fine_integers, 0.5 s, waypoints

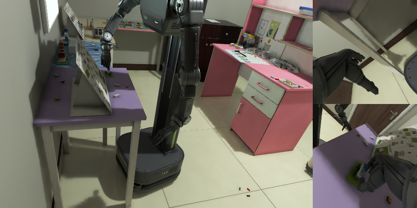R 242 -284 794, 1 1 -100, 29 96 1, 14, tips 14 19 91, 15 56 86, 5 37 62, -9 34 55, -18 33 50. L 114 247 539, 22 9 -97, -97 8 -21, 81, tips 13 10 103, 18 -89 104, 3 -90 105, -11 -90 102, -24 -88 86. Base. Camera 709 987 1361, -50 -70 -51, -85 51 13
24155,-28375,79435,4639,31010,158,1445,1416,1944,9073,1517,5629,8553,537,3668,6221,-857,3428,5507,-1799,3328,4963,11424,24705,53935,-19912,21305,-1303,8060,1267,1035,10330,1773,-8906,10424,334,-8957,10524,-1054,-9009,10211,-2367,-8790,8573,0,0,0

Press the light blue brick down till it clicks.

23674,-28882,79629,4621,31084,-61,1828,1408,1939,9073,1319,6314,9653,536,3689,6186,-861,3478,5447,-1808,3251,5029,11460,24657,53939,-19903,21302,-1274,8060,1267,1035,10330,1774,-8906,10424,334,-8957,10524,-1054,-9009,10211,-2367,-8790,8573,-20,2,-1
